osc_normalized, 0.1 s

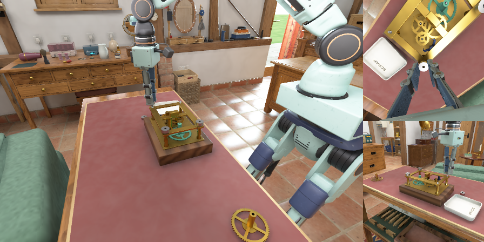R 560 -236 146, 0 0 -100, 51 86 0, 22. Base. Camera 673 398 428, -29 -81 -52, -94 35 -1

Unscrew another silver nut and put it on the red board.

[0.036, 0.045, 0.018, -0.002, -0.002, -0.126, 0.79, 0.000, 0.000, 0.000]
